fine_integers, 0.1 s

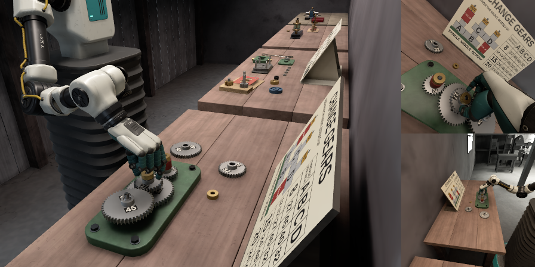R 536 -353 948, 0 -1 -100, 98 21 0, 24, tips 15 20 124, 15 74 125, 6 44 74, -10 40 66, -21 39 59. Base. Camera 978 -829 1354, -47 77 -44, 86 51 -3
53581,-35259,94772,19702,24399,-113,2400,1462,1983,12416,1498,7412,12532,577,4356,7423,-984,3984,6591,-2103,3877,5932,0,0,0

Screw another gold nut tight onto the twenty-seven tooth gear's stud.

53509,-35209,94787,19706,24405,-109,1774,1462,2383,12416,1498,6912,12532,568,4372,7451,-989,3993,6580,-2074,3879,5932,3,-1,-2
